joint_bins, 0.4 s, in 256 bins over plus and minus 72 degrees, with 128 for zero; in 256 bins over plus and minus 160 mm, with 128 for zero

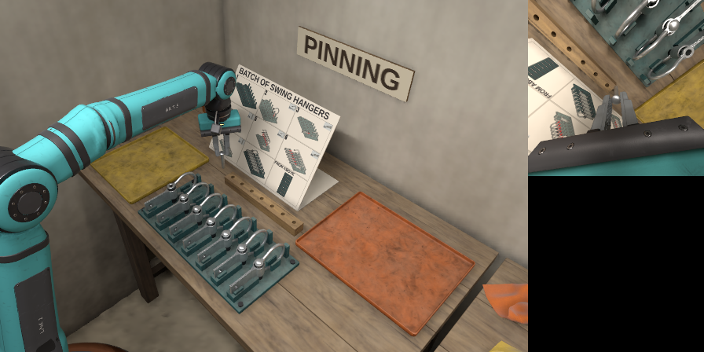R joints -22 9 91 0 80 -47, 699 262 144, 0 -1 -100, -94 35 0, 16. Base. Camera 258 -609 900, 42 62 -66, 83 -56 0

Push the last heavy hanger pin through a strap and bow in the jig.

123 119 136 128 129 186 1 128 128 128
